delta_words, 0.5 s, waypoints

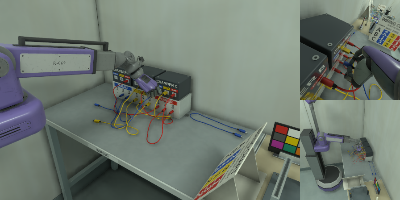R 6 541 1095, 12 94 32, 81 9 -58, 0, tips 18 36 104, 19 59 104, 7 33 73, -8 30 66, -17 31 58. Base. Camera 1423, -1 46 89, 100 2 0

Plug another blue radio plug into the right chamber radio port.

R right 9 up 2 away 9 tipnear 2 cw 1 tipleft 1t500502498i501496498m500500500r500500499l500500501 B500500500
